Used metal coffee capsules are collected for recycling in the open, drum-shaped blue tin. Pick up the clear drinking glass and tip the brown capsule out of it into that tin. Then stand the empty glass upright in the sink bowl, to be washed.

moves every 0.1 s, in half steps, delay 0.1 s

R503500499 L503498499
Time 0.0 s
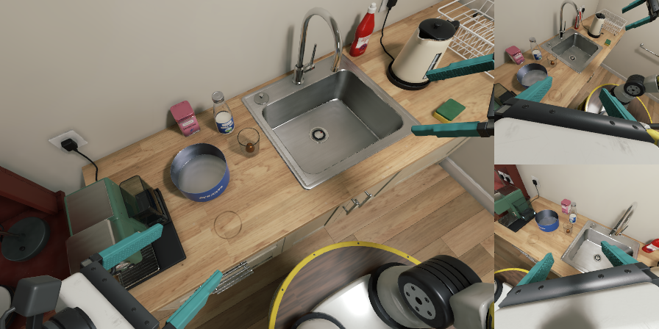C562 R583605332440567544538476589110e630581217 L475601264544566561581499442110e517578177

R500500500
R496502505
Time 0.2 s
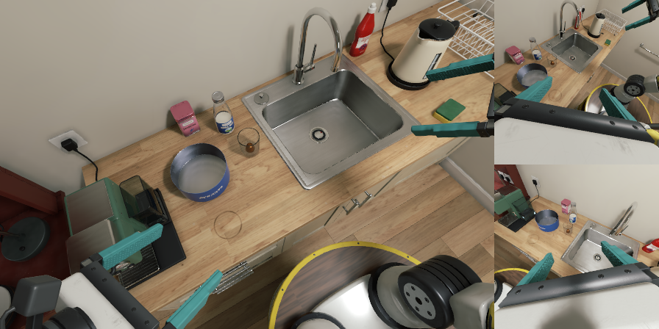C562 R583605332440567544538476589110e630581217 L475601264544566561581498442110e517578177

R489506513497500501500 L501500496
R479510524496498501500
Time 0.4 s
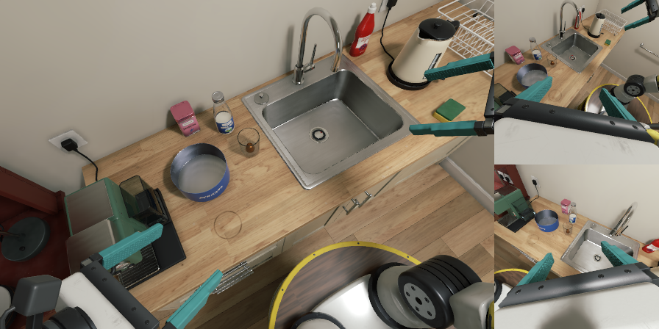C562 R582605333440567544539476589110e630581218 L475601264544566561581498442110e516578177

R467516537496498501500
R460524547495498502500e495482556
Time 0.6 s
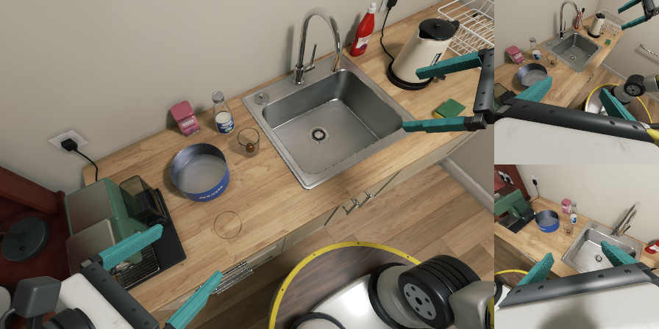C562 R579606336440568542538478590110e629579221 L475601263544566561581498442110e517578177

R449530554492498504500e493480568
R440538559491498501500e483480577
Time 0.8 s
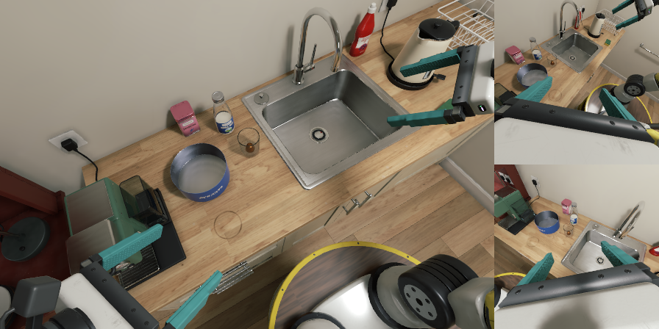C562 R574610342439568540537481591110e629577227 L475601263544566561581498442110e517578177

R431548562491500501500e475480582
R422556563491500501500e469482587
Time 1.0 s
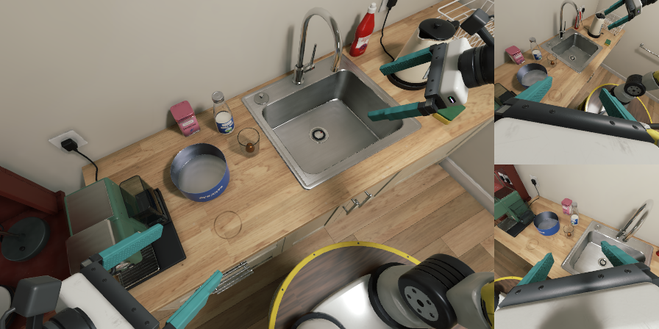C562 R566614349439570536536484592110e627575236 L475601264544566561581498442110e517578177

R414566560491498501500e460486592
R409574557490498498500e451490595
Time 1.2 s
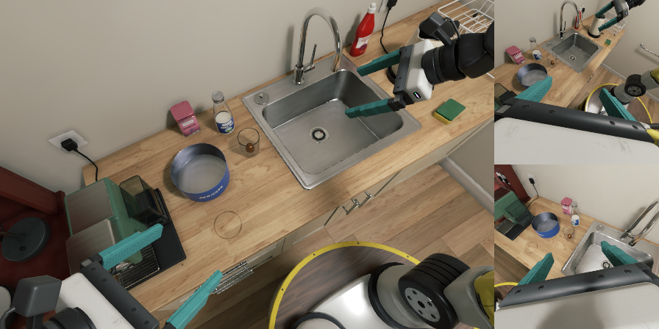C562 R557621356438571533536488592110e623572246 L475601264544566561581498442110e517578177

R404582553491500497500
R402590547491500497500
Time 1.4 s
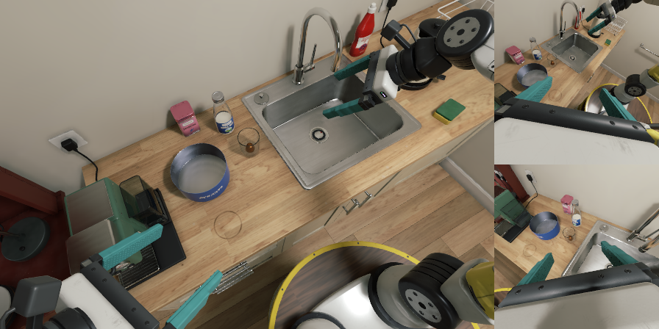C562 R546630363439574530535492593110e617571257 L475601264544566561582498442110e517578177

R403596539491500497500
R404600529491502495500
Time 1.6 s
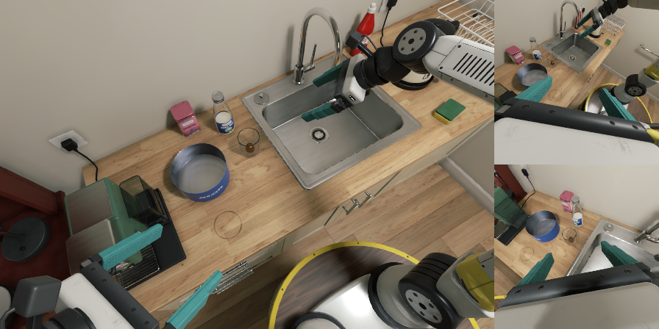C562 R535641368440576526535495594110e610571267 L475602263544566561582498442110e517578176

R410602520494502494500e425518573
R417600512494500494500e422522563
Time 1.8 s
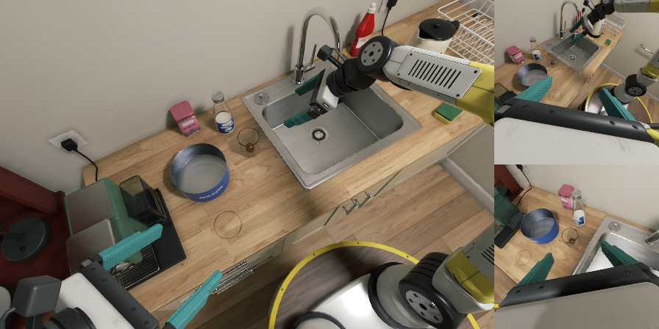C562 R525652371442578524535498594110e603573277 L475602264544566561582498442110e517578176

R425596507494500494500e425524556
R435590504496502494500 L503498499
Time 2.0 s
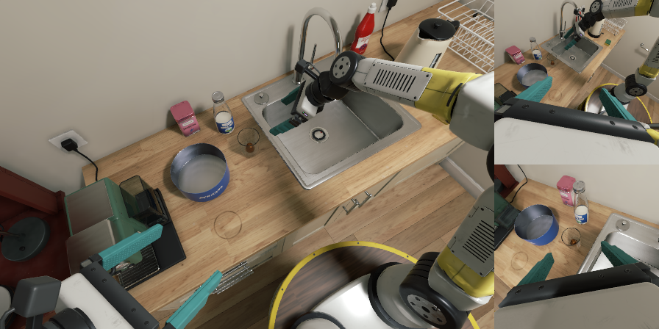C562 R516663372445580521535499594110e594575284 L475602263544566561582498442110e517579176

R443582499498502495500
R455572494498500495500
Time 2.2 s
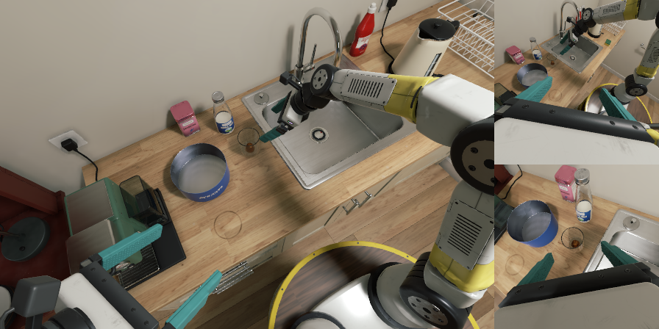C562 R508673373447582520536500593110e586578289 L475601264544566561582498442110e517578176

R464558493498500495500
R474544495499500496500
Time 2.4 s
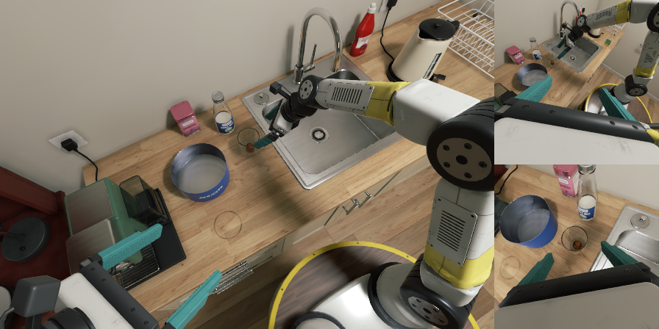C562 R503681372449584519535501594110e581581293 L475601264544566561581498442110e517578176

R485528495
R495512496
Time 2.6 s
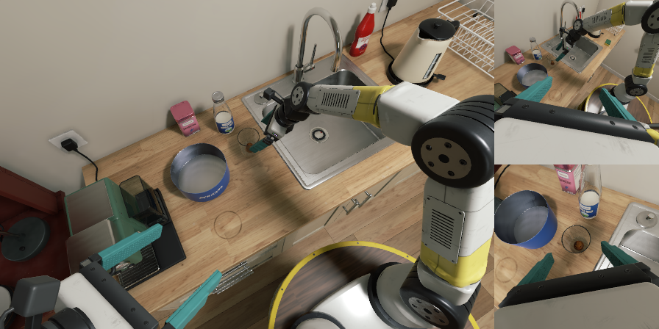C562 R501686372450584519535500594110e577583295 L475601264544566561581498442110e517578176

R501504498
hold
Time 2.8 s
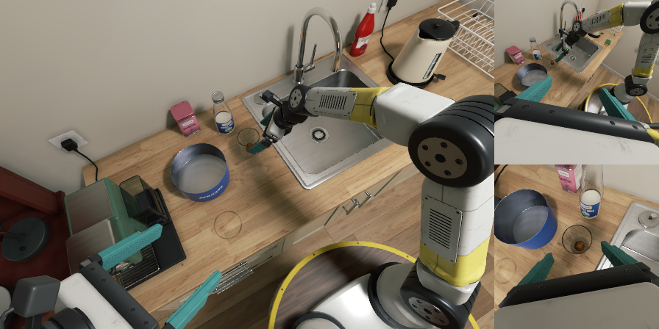C562 R500686371450584519535500594110e576583295 L475601263544566561581498442110e517578176

hold
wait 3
R505496498
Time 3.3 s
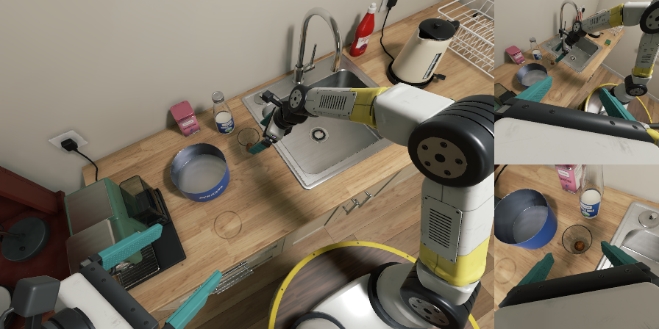C562 R500687371450584519535500594110e576583296 L475601263545566561581498442110e517578176

hold
hold
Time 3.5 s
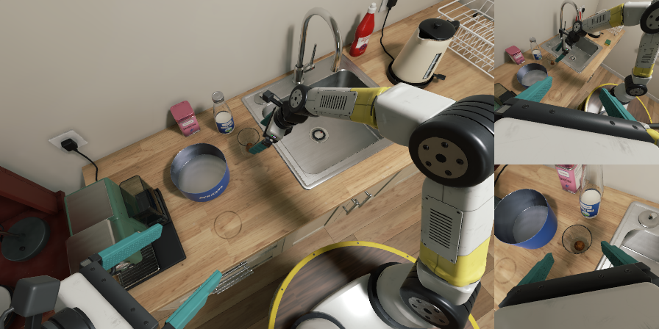C562 R500686371450584519535500594110e576583295 L475601264545566561581498442110e517578176

hold
R497508501
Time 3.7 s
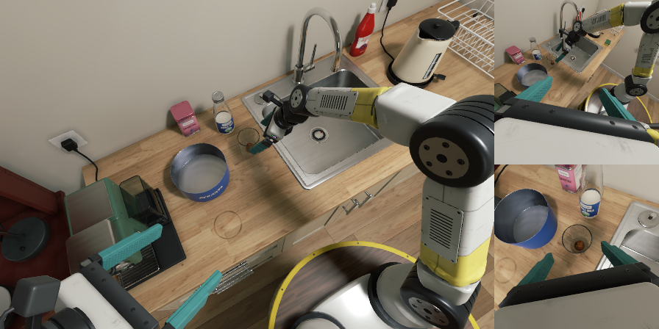C562 R500686371450584519535500594110e576583295 L475601264545566561581498442110e517578176

R490518505
R480536510
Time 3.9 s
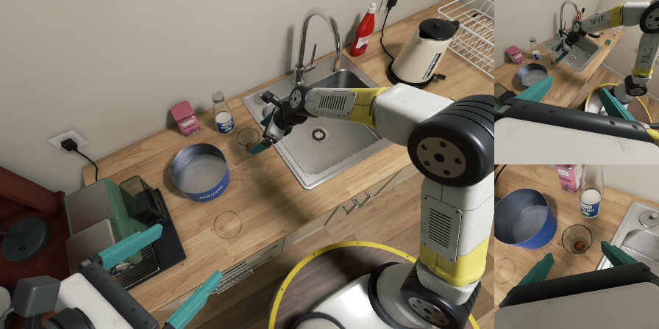C562 R500688372450584519535500594110e576583296 L475601263545566561581498442110e517578176

R472550513
R467558514
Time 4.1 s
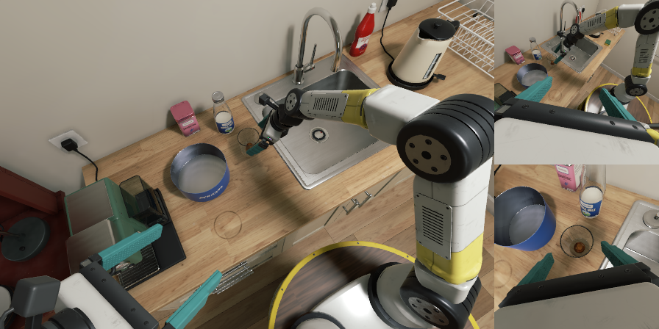C562 R497693373450585519535500594110e574585298 L475601263544566561581498442110e517578176

R467558514
R471550511
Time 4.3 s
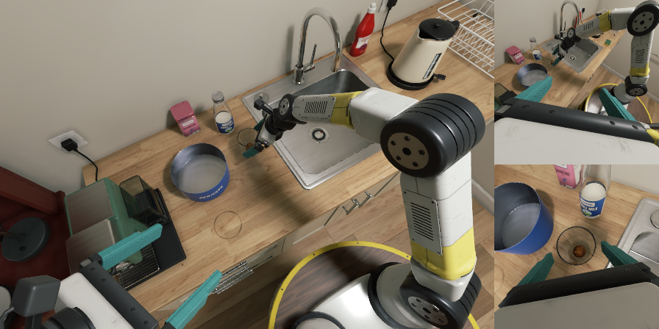C562 R493699375450585519535500594110e570589302 L475601264544566561581498442110e517578176

R478538507
R488524504
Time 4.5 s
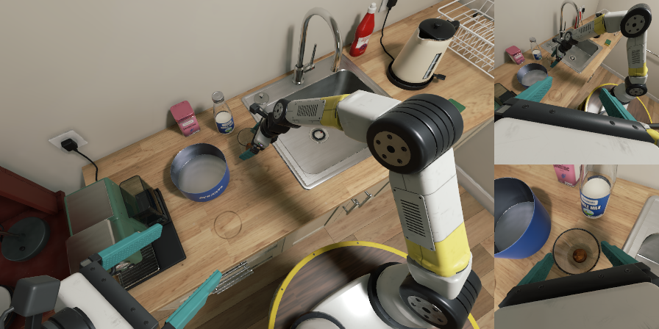C562 R490705376450585519535500594110e566593306 L475601264544566561581498442110e517578176

R492514504
hold
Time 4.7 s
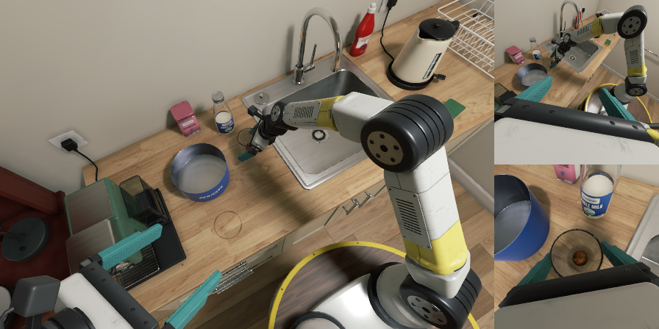C562 R488707376450584519535500594110e565595308 L475601263544566561581498442110e517579176

hold
hold
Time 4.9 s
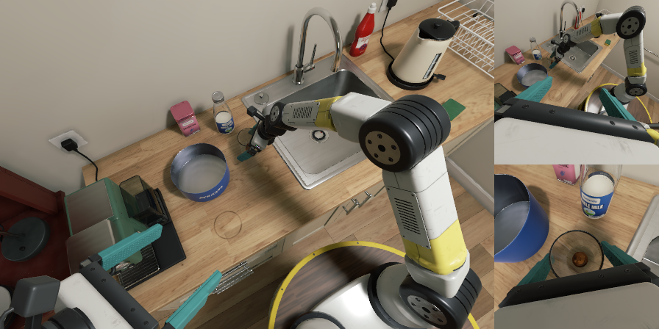C562 R488708377450584519535500594110e564596308 L475601263545566561581498442110e517579176

R503500499500500500460
R503500499500500500460
R503498499500500500460
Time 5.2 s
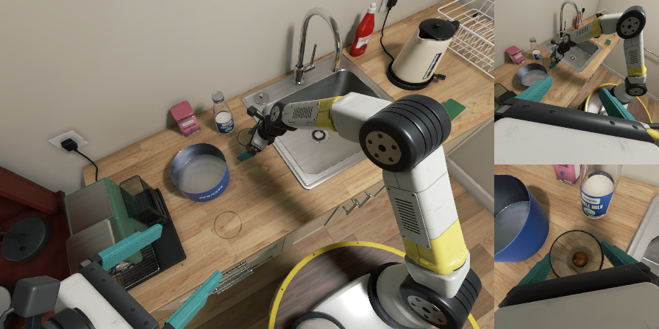C562 R488708377450584519535500594110e564596308 L475601263545566561581498442110e517579176

R503498499500500500460
R503498499500500500475
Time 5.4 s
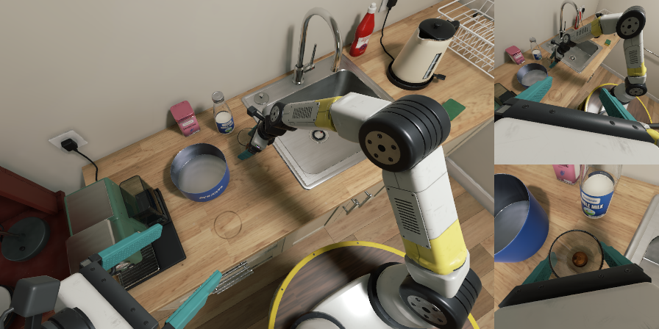C562 R488708377450584519535500594087e564596308 L475601264545566561581498442110e517578176

hold
hold
